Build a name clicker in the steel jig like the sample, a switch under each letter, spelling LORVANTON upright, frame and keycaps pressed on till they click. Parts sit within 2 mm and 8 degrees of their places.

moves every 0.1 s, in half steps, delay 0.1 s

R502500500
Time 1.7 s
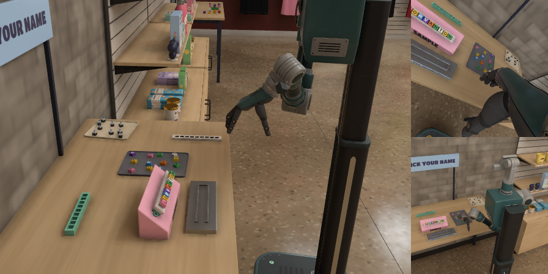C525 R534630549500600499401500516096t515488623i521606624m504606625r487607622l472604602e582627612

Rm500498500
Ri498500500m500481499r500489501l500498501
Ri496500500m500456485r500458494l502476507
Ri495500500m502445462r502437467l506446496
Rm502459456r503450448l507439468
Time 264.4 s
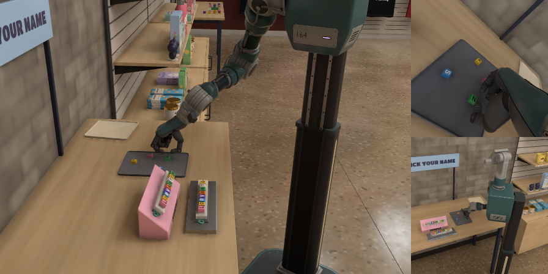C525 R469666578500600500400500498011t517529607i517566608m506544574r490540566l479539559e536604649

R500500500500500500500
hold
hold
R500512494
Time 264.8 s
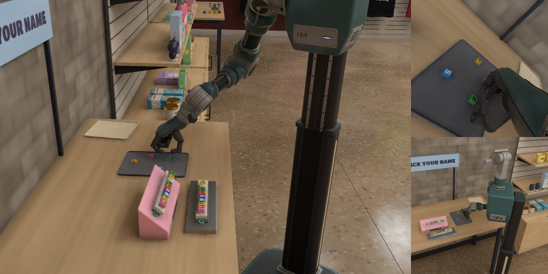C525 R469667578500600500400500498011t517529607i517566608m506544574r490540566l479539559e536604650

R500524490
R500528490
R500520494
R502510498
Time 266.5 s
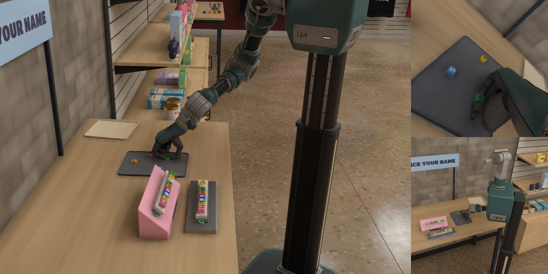C525 R469672577500600500400500499005t518532606i518561608m506544571r490540563l479539557e537606647

R502480498m500500497r500500497l500500498
R504462496500498500500m500500497r500500497l500500498
R519450483
R540452464m500500497r500501497l500501498e504506490
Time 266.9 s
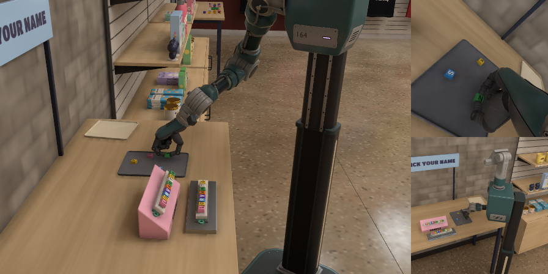C525 R469667576500600500400500499005t518532607i518560609m506544567r490540560l479540554e536605648

R565456435500502500500e514524467
R582460412e523538445
R591468398m500501498r499501499l500501499e528546425
R589476392e530546413
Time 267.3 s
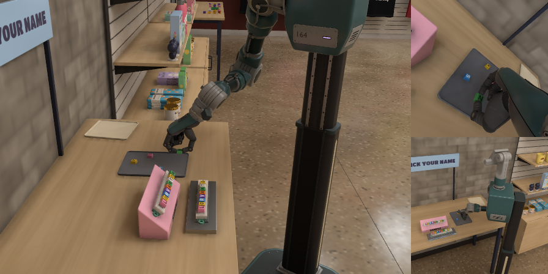C525 R482658563500600499400500499005t518532607i518560609m506544564r490541557l479541552e539609642

R584484388500502500500e525544403
R576492386r500502499l500501499e497536402
R558502389e465526406
R535514398e456518410
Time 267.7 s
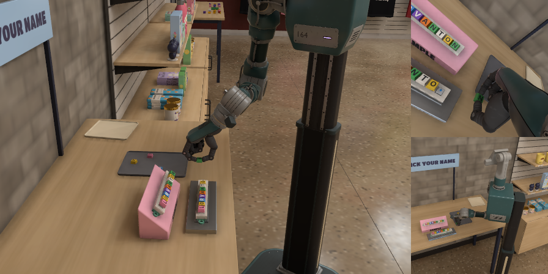C525 R498655541499600499400499500006t518532607i518560609m506545563r490542556l478542551e544618624

R512520418500502498500e468512424
R499520442e473504445
R495512470e479500473
hold
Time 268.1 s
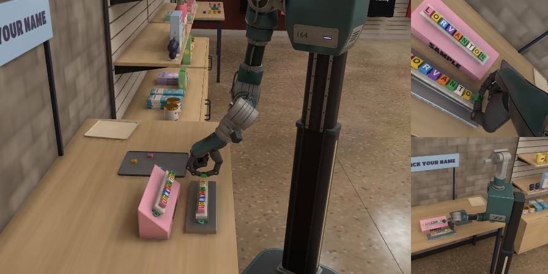C525 R500659525500600500400500501006t518532607i518560609m506545563r490543556l478542551e537621609

hold
R502500502
hold
hold
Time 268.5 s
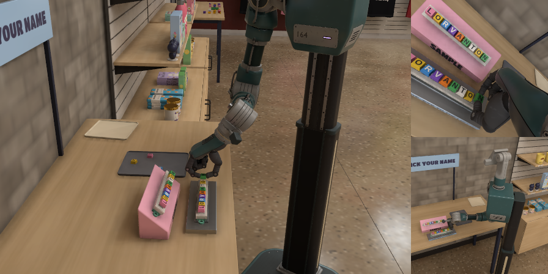C525 R500659525500600499400500501006t518532607i518560609m506545563r490543556l478542551e535621608

R502502502
R502506502500502500500
R502510502
R502510500
R502510500
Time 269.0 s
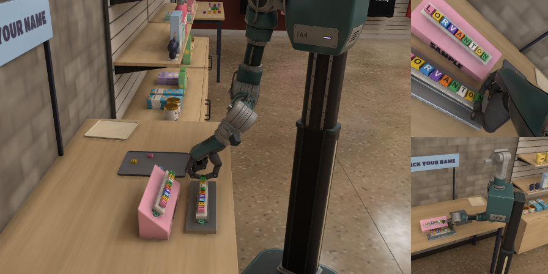C525 R500661525501600500400501502006t518532607i518560609m506545563r490543556l478542551e536621608

R504510500
R504510502
R502510502
R502514502
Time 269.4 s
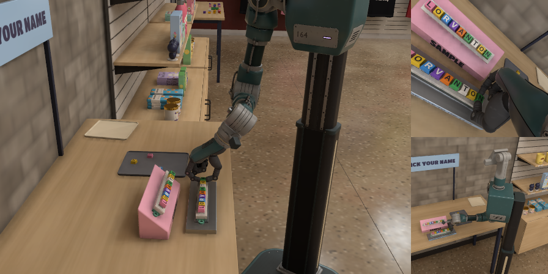C525 R500663525501600499400501502006t518532607i518560609m506545563r490543556l478542551e536621608

R502516502
hold
hold
R502508502t501518490i504482489
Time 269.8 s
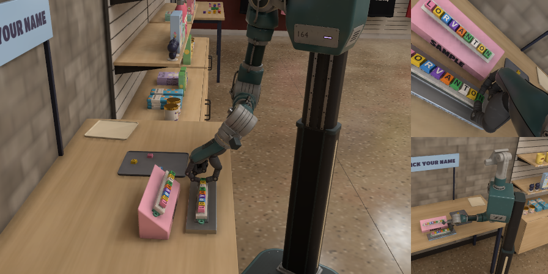C525 R500663525500600499400500502006t518532607i518560609m506545563r490543556l478542551e536621608

R502504502t500506497i501493497
R502502502t500499500i500501500
R502498502t500498500
R502496500t500498500i500502500
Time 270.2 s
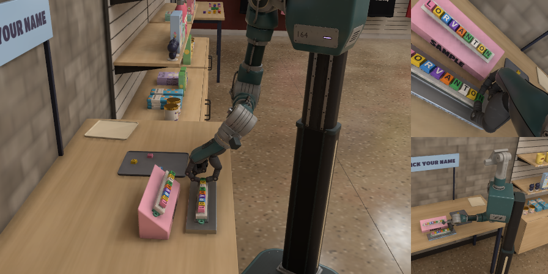C525 R500663525501600499400501502006t518532607i518560609m506545563r490543556l478542551e536621608

R502492500t500497500i500503500
R502478500t499495500i499507500m500500502r500499501l500499501
R504458502t499490501i499511499m500499506r500497503l501498504
R510430506t499491500i499510499m500500506r500498506l500499503e490498500
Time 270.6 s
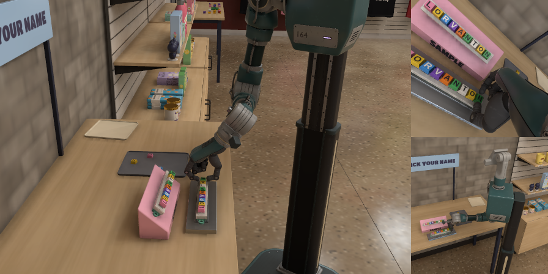C525 R500662525501600500400501502012t518528607i518564609m506545563r490543556l478542551e536621608

R515412513500498500500m500500506l501498505
R517418515m500500505r500500503l500500503
R515440513t499500500m500499504r500500502l500500503
R510468506m500499503r500500502l500500502
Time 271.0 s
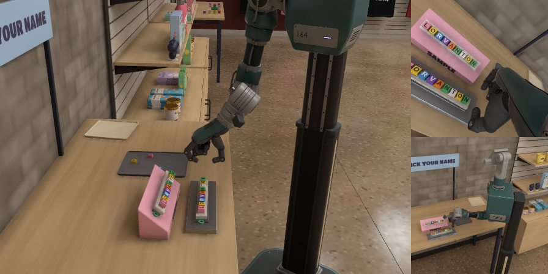C525 R502646527501600499400501501025t517519607i517574608m506544571r490540562l478540556e535621608

Rr500500502
Rm500500501r500500502
Rr500500502l501500501
hold
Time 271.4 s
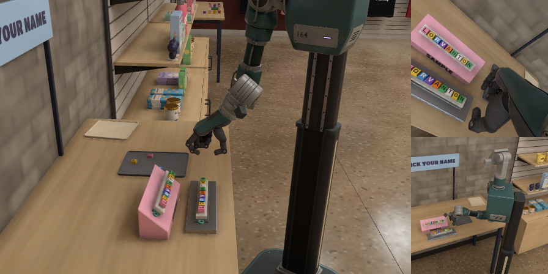C525 R503642528501600499400501501024t516519607i517574608m506543574r490540564l478540558e535621607

Rl500499501
Rl500499501
hold
hold
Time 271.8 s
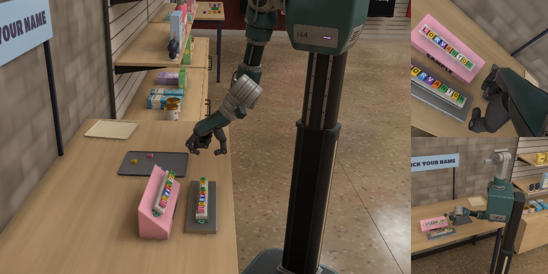C525 R503642528501600499400501501025t516519607i517574608m506543574r490540566l478539560e535621607

hold
hold
hold
hold
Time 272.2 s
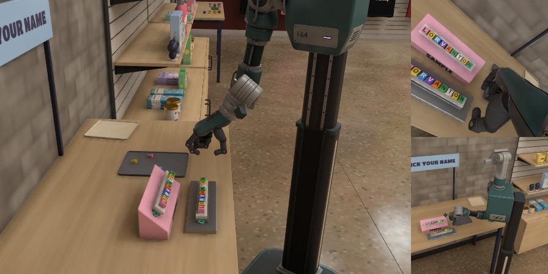C525 R503643528501600499400501501025t516519607i517574608m506543574r490540566l479539560e535621607

done
